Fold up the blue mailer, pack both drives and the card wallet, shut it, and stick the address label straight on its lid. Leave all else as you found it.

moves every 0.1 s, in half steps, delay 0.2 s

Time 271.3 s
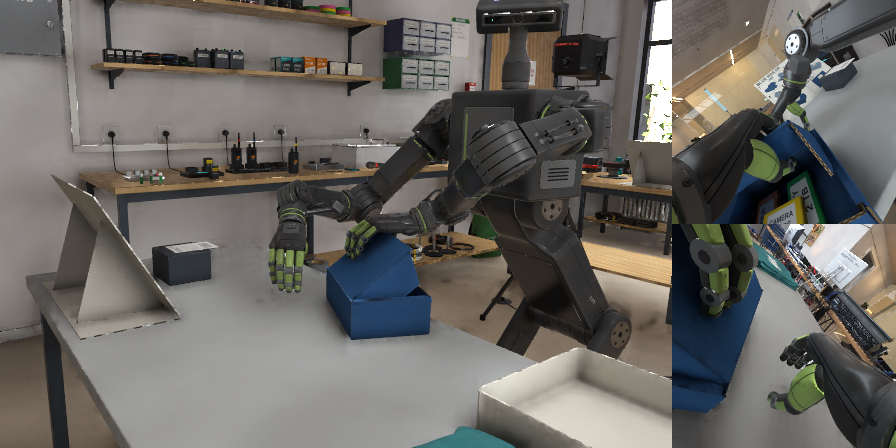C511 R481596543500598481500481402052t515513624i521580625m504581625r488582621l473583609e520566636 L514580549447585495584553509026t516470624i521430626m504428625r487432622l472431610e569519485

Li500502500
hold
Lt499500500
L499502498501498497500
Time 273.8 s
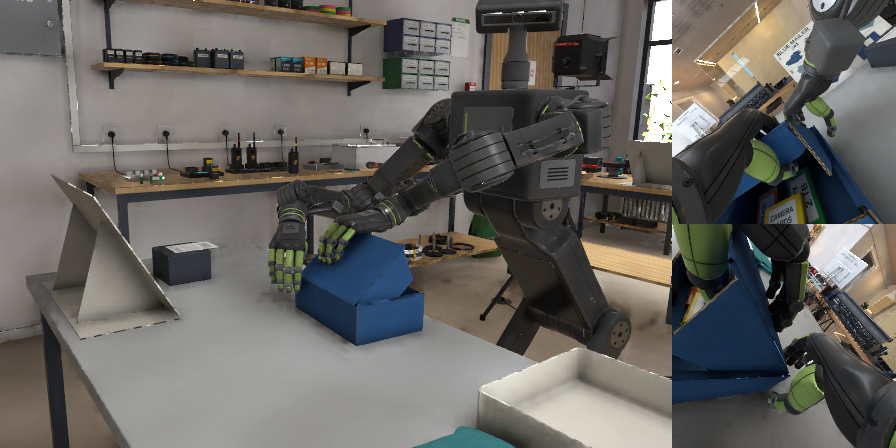C511 R481596543500598481500481402052t515513624i521580625m504581625r488582621l473583609e520566636 L500581541460589479579545541038t516478625i521424626m504425625r487427622l472430610e563523492

L508500502504500491500t499516499i500489498m500485499r501489499l501487500
L505498501505500493500t499510499i500493499m500491500r501491499l501494499
L505496501506500494500t499512498i500490499m500494500r500492500l501495499
L505494501504500495500t499511499i500494501r500493500l500494498
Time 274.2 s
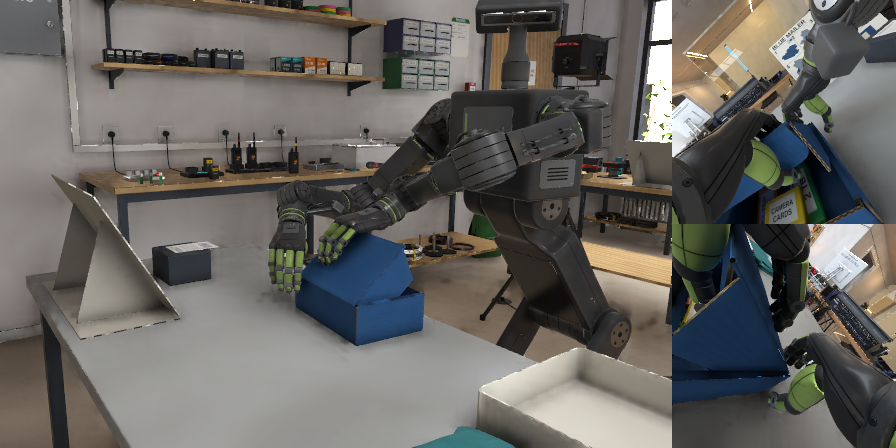C511 R481596543500598481500481402052t515513624i521580625m504581625r488582621l473583609e520566636 L502581541465592482582539542058t516489625i521417625m504415625r487418622l472417610e564523491

L505496501503500494500i500497500l500495499
L506496503t499507500i500498501m500497501r500495500l500495499
L506496503502500496500t499503500m500497500l500497499
L508496502504500495500t499504500i500496500m500495500r500495500l500494498
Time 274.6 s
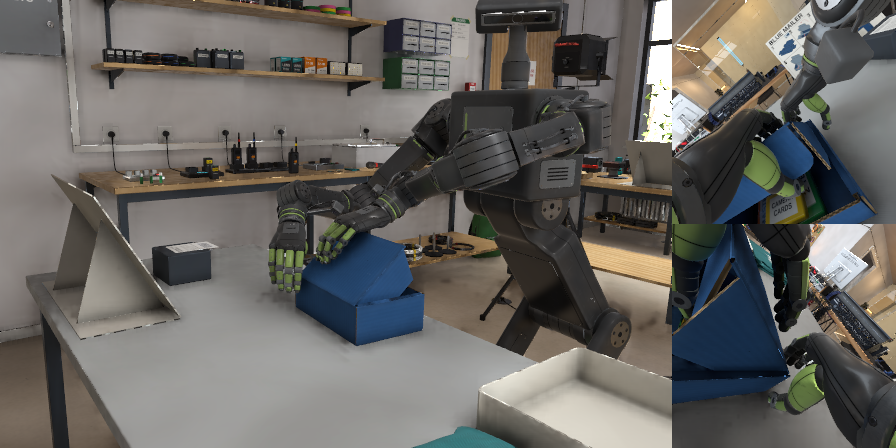C511 R481596543500598481500481402052t515513624i521580625m504581625r488582621l473583609e520566636 L503581542469594486584534543081t515504623i521407625m504409625r488409621l473409608e565522491

L508496502504500495500t499501500e498490501
L506496503501500495500t500502500i500495500m500495500r500495500l499493497e497488499
L507494505501500495500t500500501i500497500
L509494504502500496500t500501500i500496500m500495500r500496500l499495498
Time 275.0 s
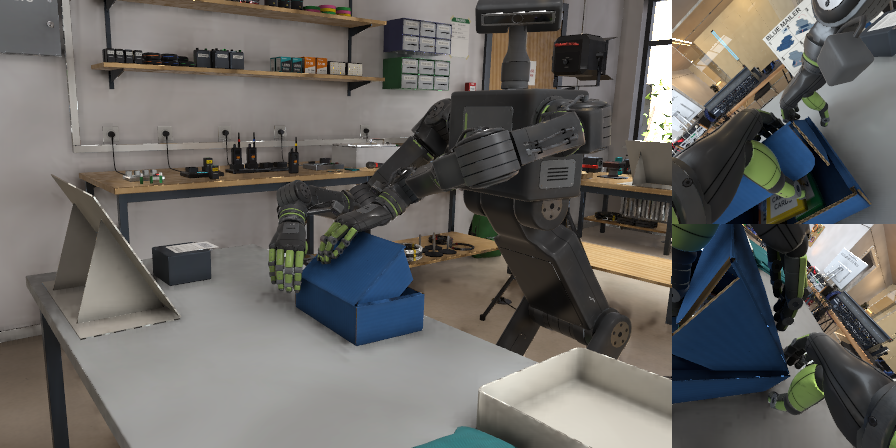C511 R481596543500598481500481402052t515513624i521580625m504581625r488582621l473583609e520566636 L504581543472595488584530544091t514510623i521404625m504404625r488403622l473405607e565521490

L509494504503500498500r500497500
L509494504503500498500t501501500i500496500m500495500r500495500l500496498
L509494504501500497500t501500500
L510492506t502500500r500498500
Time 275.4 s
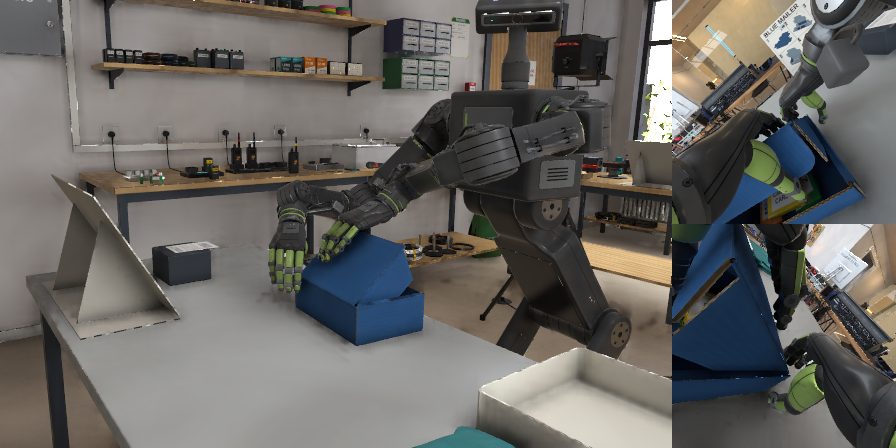C511 R481596543500598481500481402052t515513624i521580625m504581625r488582621l473583609e520566636 L506580544475596489585527545096t514512623i521399625m504399625r488399622l472400605e565520490

L515484510496494505500t500499500
L518474515490490510500t501499500
L518470515494492506500t500499501
L516468512501494495500t500499501
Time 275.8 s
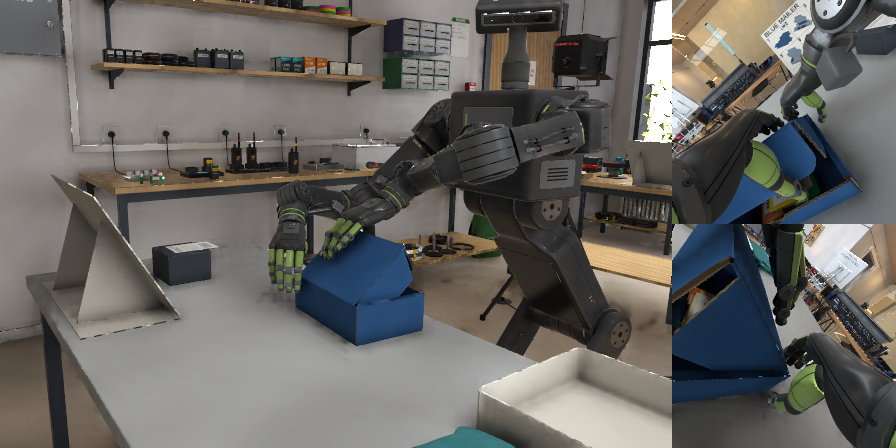C511 R481596543500598481500481402052t515513624i521580625m504581625r488582621l473583609e520566636 L508578545475596488584527546096t516512623i521396625m504396625r488395622l472397603e564520491

L514466508508496486500
L511462507511500482500t499495501i500503501m500504500r500504500l500503502
L510460501509500483500t500488503i500506502m500502500e504470491
L510458497508500486500t500497501i500503500m500503500
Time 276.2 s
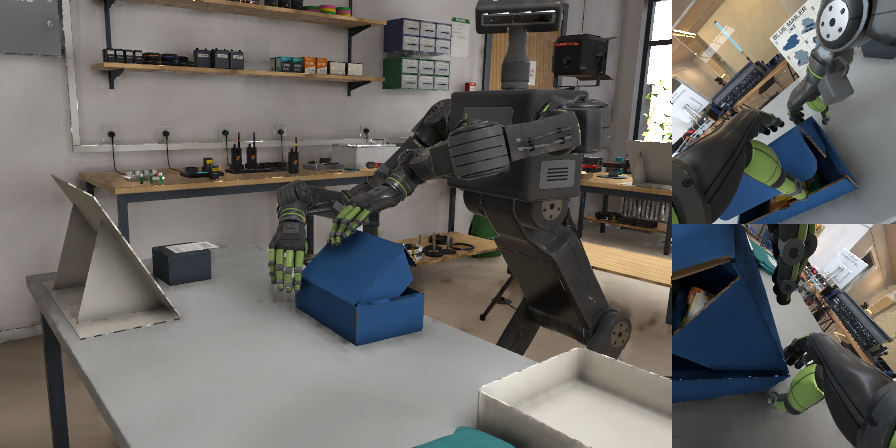C511 R481596543500598481500481402052t515513624i521580625m504581625r488582621l473583609e520566636 L511571548478597487583525550096t516511623i521396625m504396625r488395622l472397603e562518493

L511456491t500489502i499506501m500502500
L511460487t500479502i499511502m500506501
L507476492500500500500t501470501i499513501m500508500
Lt500507499i501489498m501500500
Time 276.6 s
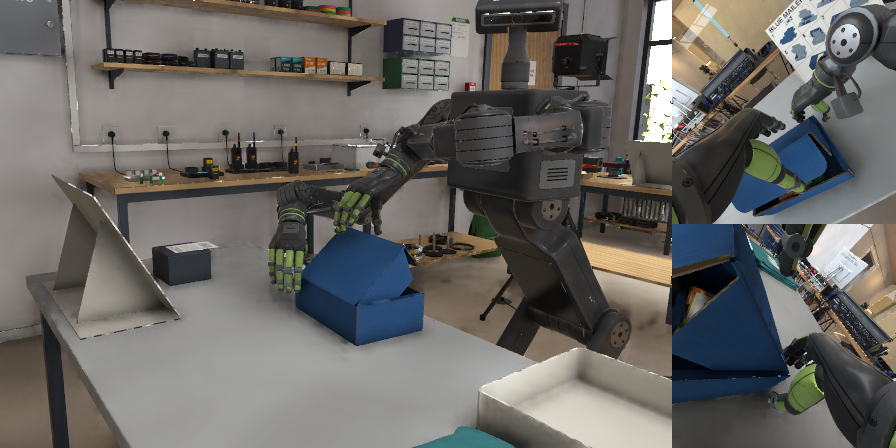C511 R481596543500598481500481402052t515513624i521580625m504581625r488582621l473583609e520566636 L513563547488599493585514551086t515503626i521404627m504399625r488399622l472400604e564513490

L502498499t500522497i501485497m500496500
Lm500495500
R501494502t500499500i500502500m500501500r500501500l500502500 L503498501500502500500t500506498i500495498m500506500r500506500l501504502
R487482505502506499500 L503498498500508500500t500492499i500503498m500511499r500512500l501509504
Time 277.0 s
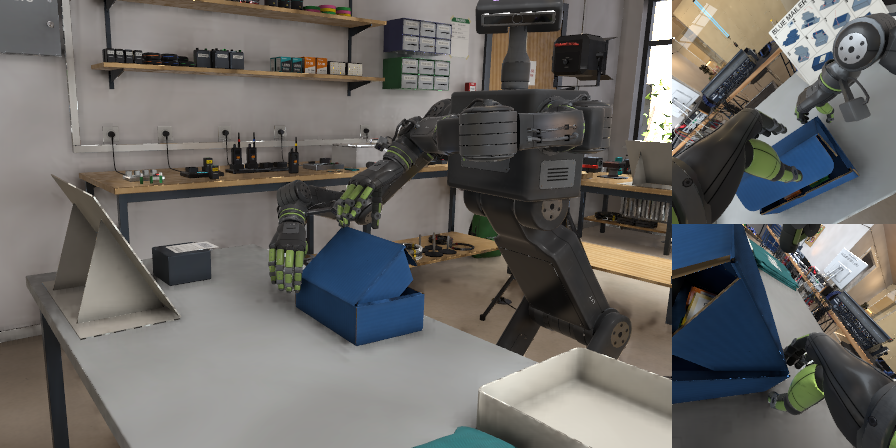C511 R481596543500598481500481402052t515513624i521580625m504581625r488582621l473583609e520566636 L514560546488599493585514551077t515496627i521406628m504402626r488399622l472400604e564511489

R471468510503512501500 L504496495501514497500m500511499r500512500l501509504
R472464519506522499500 L504496495501518497500t500491499i500505498m500505500r500510500l500510503
R481468527508532498500 L504496495500518500500t500497499i500508499m500505500r500505500l500504501
R485470530508536498500 L504496495500518500500t500496500i500505500r500503500l500503500
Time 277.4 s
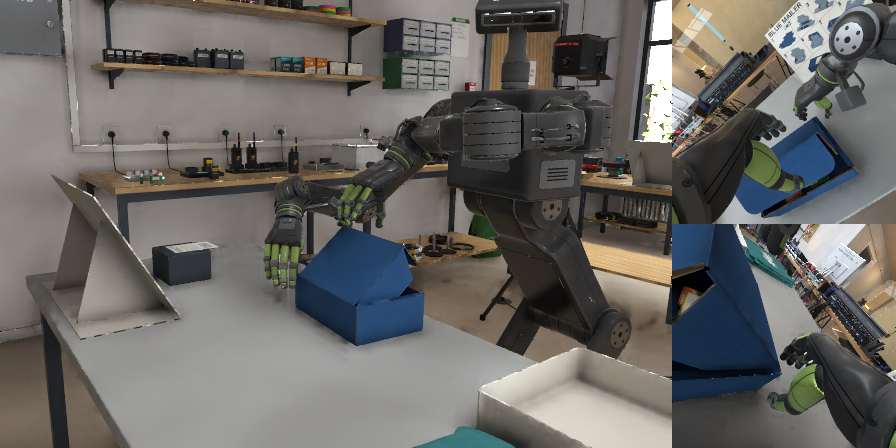C511 R477593544499598482496482402054t515512624i521582625m504581625r488582621l473585609e518564636 L514560546489599494588513546073t515497625i521408626m504411625r488410622l473407608e566511487

R488472532508536498500t500498500i500501500m500502500r500501500l500501500 L504496495502518499500i500505500m500503500
R510472542503536501500 L504498495502518499500t500491500i500503500
R534474555498536504500r500501500 L504498495500520500500t500499500i500501500e520492479
R543476563493538504500 L504496495499520498500i500501500
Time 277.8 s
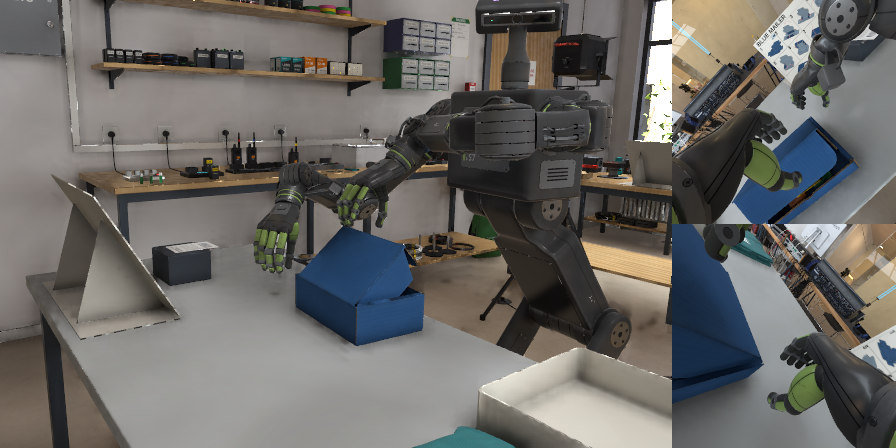C511 R473587551497599489470488405055t515512624i521582625m504582625r488583621l473585609e518563640 L514559544489599495593512534062t515492624i521414625m504415625r488415622l473413609e570510483

R546476564493536504500 L504494495501518497500
R546478564493536504500 L502496496502516499500
R545480559491534505500t500499500i500501500m500501500r500501500l500501500 L502498496502518499500t500494500i500506500m500506500r500506500l500507500
R545482546485522511500 L504500495502516499500t500488500i500512500m500512500r500512500l500513500
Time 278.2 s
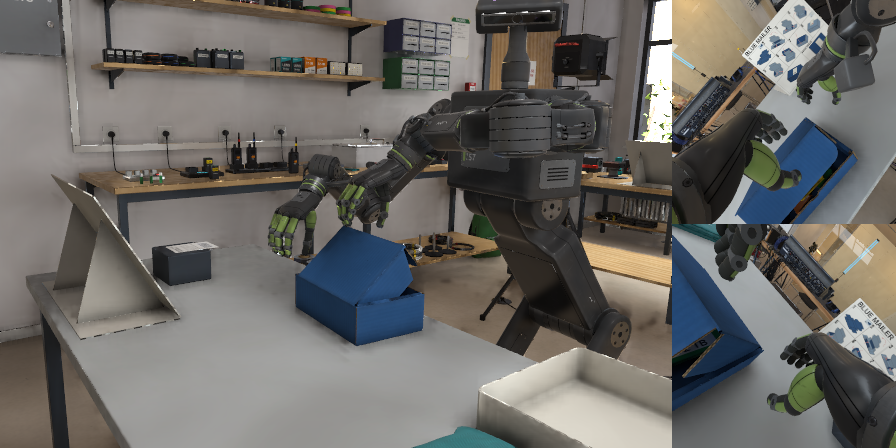C511 R481581564490599486445483418057t515511624i521583625m504583625r488583621l473586609e526569653 L515559543490599497597511520059t515490624i521416625m504416625r488415622l473413609e575509479

R545484534479510519500r500501500 L503500494500514500500t500488500i500512500m500512500r500512500l500512500
R545486527474504524500 L502500496500514500500t500496500i500502500m500501500r500506500l500504500
R545488522474500527500 L502502496500514500500t501483496i500509498m500504499r500504500l500502500
R545488522474500527500 L502502496502516499500t500497500i500503500m500502500r500502500
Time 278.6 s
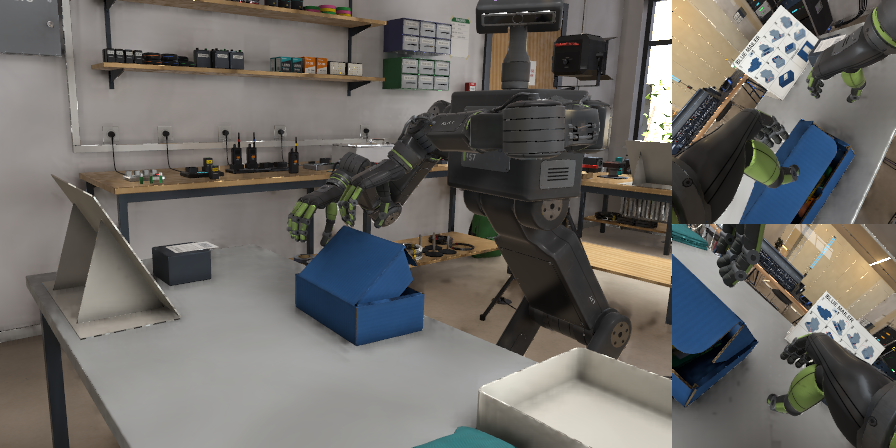C511 R490577573478595477434469432059t514510624i521584625m504584625r488584621l472587609e539574665 L515559542490599499599510508039t515481624i521426625m504426625r488425622l473425609e579509475

R545490522474500527500 L504502495501516497500t501483496i500511498m500508499
R544490521474500527500 L504500495500514500500t499506502i500498501m500501501
R544492516473500525500 L502500496500514500500
R542496506471498521500 L502500496502514499500
